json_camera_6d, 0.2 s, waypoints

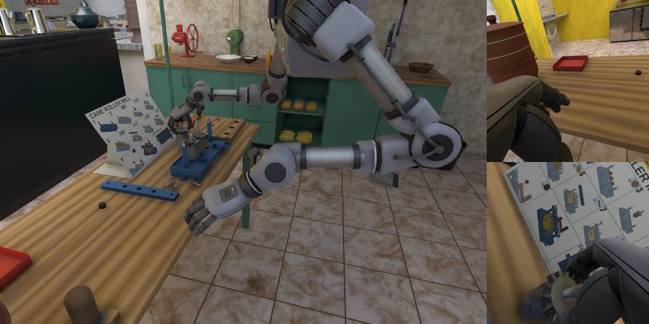R -298 -154 1417, -6 76 65, -97 10 -21, 48, tips 14 16 124, 23 80 126, 5 78 125, -12 43 56, -28 39 51. L -78 128 745, -26 62 74, 92 -8 38, 96, tips 15 12 123, 26 -105 124, 5 -106 125, -16 -106 122, -40 -102 103. Base. Camera 645, 1 -88 -48
{"right": {"position": [-0.298, -0.154, 1.417], "rotation": [0.221, 0.640, -0.735, -0.973, 0.101, -0.206], "gripper": 0.048, "thumb": [0.014, 0.016, 0.124], "index": [0.023, 0.080, 0.126], "middle": [0.005, 0.078, 0.125], "ring": [-0.012, 0.043, 0.056], "little": [-0.028, 0.039, 0.051]}, "left": {"position": [-0.078, 0.128, 0.745], "rotation": [-0.299, -0.783, 0.545, 0.919, -0.083, 0.385], "gripper": 0.096, "thumb": [0.015, 0.012, 0.123], "index": [0.026, -0.105, 0.124], "middle": [0.005, -0.106, 0.125], "ring": [-0.016, -0.106, 0.122], "little": [-0.040, -0.102, 0.103]}, "base": [0.000, 0.000, 0.000]}

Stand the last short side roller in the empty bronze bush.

{"right": {"position": [-0.277, -0.193, 1.384], "rotation": [0.222, 0.640, -0.735, -0.973, 0.101, -0.205], "gripper": 0.033, "thumb": [0.018, 0.052, 0.114], "index": [0.023, 0.062, 0.123], "middle": [0.005, 0.058, 0.120], "ring": [-0.012, 0.043, 0.055], "little": [-0.027, 0.040, 0.051]}, "left": {"position": [-0.079, 0.128, 0.744], "rotation": [-0.299, -0.783, 0.545, 0.919, -0.083, 0.385], "gripper": 0.096, "thumb": [0.015, 0.012, 0.123], "index": [0.026, -0.105, 0.124], "middle": [0.005, -0.106, 0.125], "ring": [-0.016, -0.106, 0.122], "little": [-0.040, -0.102, 0.103]}, "base": [0.000, 0.000, 0.000]}
